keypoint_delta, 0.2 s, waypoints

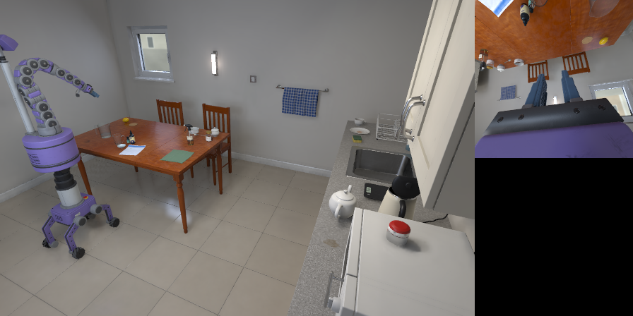R -1288 567 2405, 36 72 59, -86 2 51, 32. Base. Camera 1078, -1 45 89, 100 2 0

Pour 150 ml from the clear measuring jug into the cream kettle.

R500500499500499501500499501 B500519504
